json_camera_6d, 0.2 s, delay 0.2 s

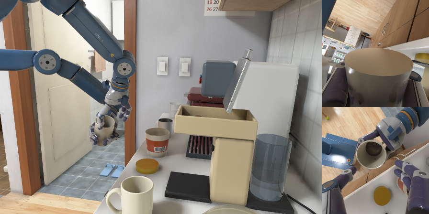R -178 51 866, -27 80 54, 63 -27 72, 87, tips 0 -53 145, 12 52 147, -12 52 147. L -230 127 885, -8 61 -79, 95 28 12, 17, tips 0 22 142, 12 -13 144, -12 -12 143. Camera 418, 3 -97 -24
{"right": {"position": [-0.178, 0.051, 0.866], "rotation": [-0.725, -0.537, 0.432, 0.634, -0.274, 0.723], "gripper": 0.087, "thumb": [0.000, -0.053, 0.145], "index": [0.012, 0.052, 0.147], "middle": [-0.012, 0.052, 0.147]}, "left": {"position": [-0.230, 0.127, 0.885], "rotation": [-0.294, 0.741, 0.604, 0.952, 0.280, 0.121], "gripper": 0.017, "thumb": [0.000, 0.022, 0.142], "index": [0.012, -0.013, 0.144], "middle": [-0.012, -0.012, 0.143]}}

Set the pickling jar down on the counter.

{"right": {"position": [-0.204, 0.050, 0.885], "rotation": [-0.485, -0.647, 0.588, 0.825, -0.117, 0.552], "gripper": 0.088, "thumb": [0.000, -0.053, 0.145], "index": [0.012, 0.052, 0.147], "middle": [-0.012, 0.052, 0.147]}, "left": {"position": [-0.229, 0.126, 0.886], "rotation": [-0.290, 0.739, 0.608, 0.954, 0.274, 0.122], "gripper": 0.002, "thumb": [0.000, 0.003, 0.135], "index": [0.012, -0.005, 0.142], "middle": [-0.012, -0.005, 0.141]}}
